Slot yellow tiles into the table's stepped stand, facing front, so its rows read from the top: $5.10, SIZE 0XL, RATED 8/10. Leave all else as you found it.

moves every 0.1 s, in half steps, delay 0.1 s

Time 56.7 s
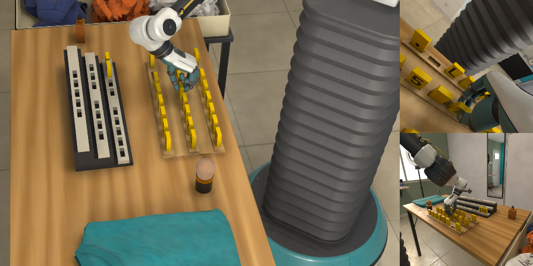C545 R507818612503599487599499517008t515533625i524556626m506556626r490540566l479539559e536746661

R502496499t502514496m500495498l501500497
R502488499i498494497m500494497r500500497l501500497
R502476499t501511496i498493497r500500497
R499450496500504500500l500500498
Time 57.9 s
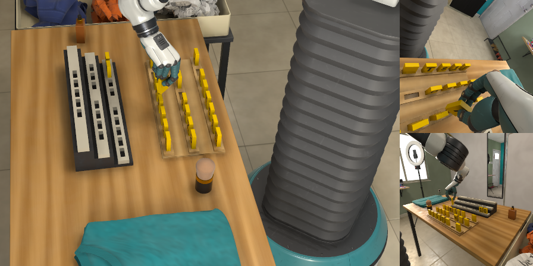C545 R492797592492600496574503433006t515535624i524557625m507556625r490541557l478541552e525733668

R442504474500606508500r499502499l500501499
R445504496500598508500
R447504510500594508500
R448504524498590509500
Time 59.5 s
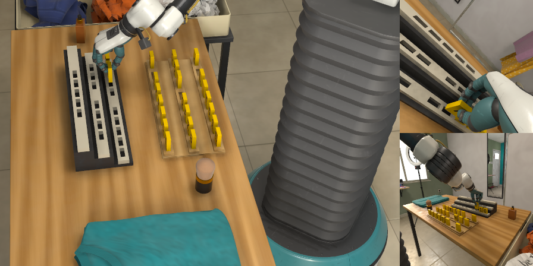C545 R454811620497599513402499480006t515535624i524557625m507556625r490543556l478542551e537742672

R502500499
hold
hold
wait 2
R502500501501498502500
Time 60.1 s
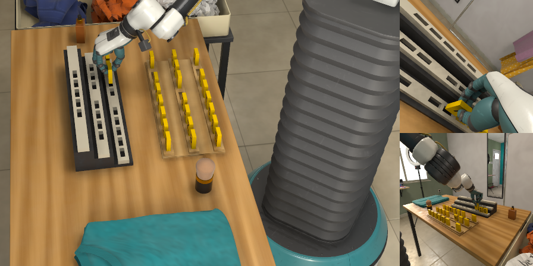C545 R454812620496599513402499480006t515535624i524557625m507556625r490543556l478542551e538744671

R502506501501496502500
R503508503501496502500
R502506501
R502506499
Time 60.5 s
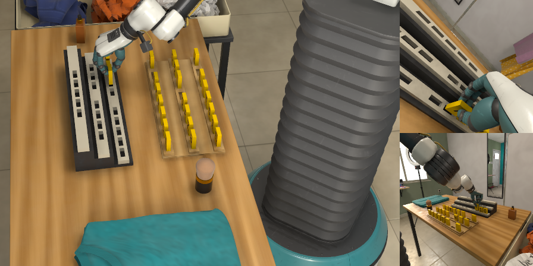C545 R454813620495599513403498478006t515535624i524557625m507556625r490543556l478542551e539744672

R501504498
R501506498
R502508499
R502508499
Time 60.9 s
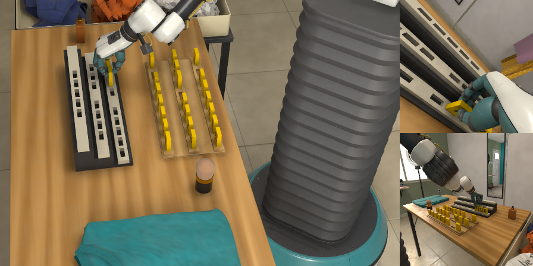C545 R454815620495599513403498477006t515535624i524557625m507556625r490543556l478542551e539745671

R502506499
R502506499
hold
R501500498
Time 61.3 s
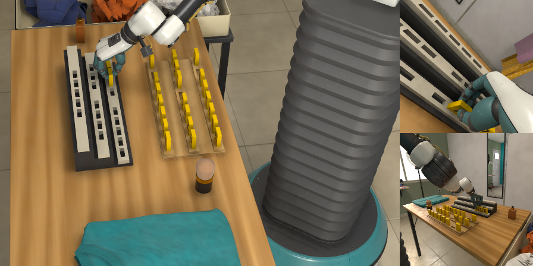C545 R454817620495599513403498478006t515535624i524557625m507556625r490543556l478542551e540746669

hold
hold
Rt500511497i499495499m499496499
R502498499t500504499i500498500m500498500
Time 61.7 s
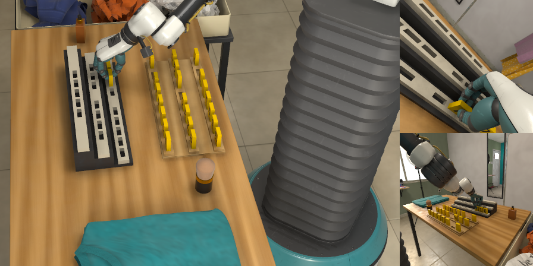C545 R454818620495599513403498478006t515535624i524557625m507556625r490543556l478542551e540747669

Rt500499500i500501500m500501500
Rt500497500i500503499m500502499
R502496499t500496500i500504499m500504499
R502494499
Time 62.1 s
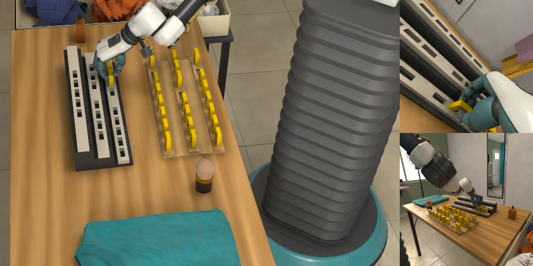C545 R454818620495599513403498478011t515533624i524559625m507558625r490543556l478542551e540747669

R501486498t500499500i500503500m500504500r500499502l500499501
R501478498t500498500i500504500m500504500r501496504l501498505
R501466498500498500500m500504500r500499505l500499503
R503458497502494499500r500499503l501498506
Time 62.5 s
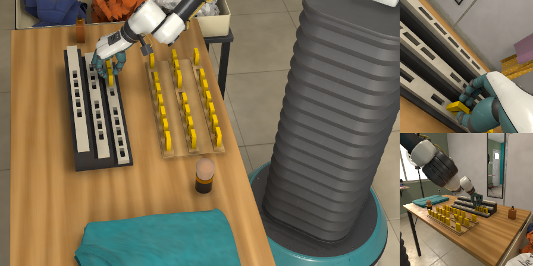C545 R454815620495599513403498477018t515530624i524563625m507563625r490541559l478540554e540746670

R517466485502478501500r500501505
R534482471504456501500
R556492452507426502500
R570494436510404506500r500500502l500500501
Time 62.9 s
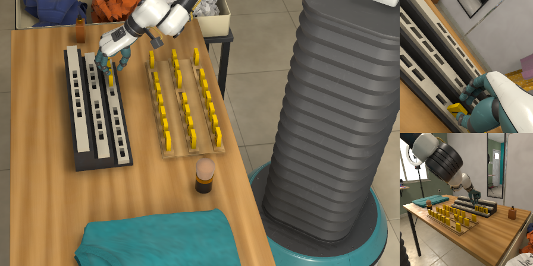C545 R458810616491599514410498456021t515529624i524565625m507565625r490541564l479539558e538741676

R572496436508402506500l500500501
R566496442506410507500r500499501
R559496448504418507500r500499501
R557496450502420506500
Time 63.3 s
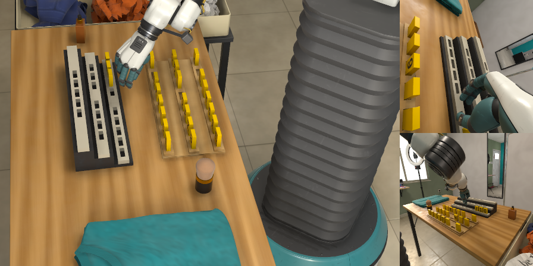C545 R472809604478597509458499409021t515529624i524565625m507565625r490541565l478539559e539738681

R555496451502422506500
R555496451502422508500
R555498451500422508500
R555496451500422506500
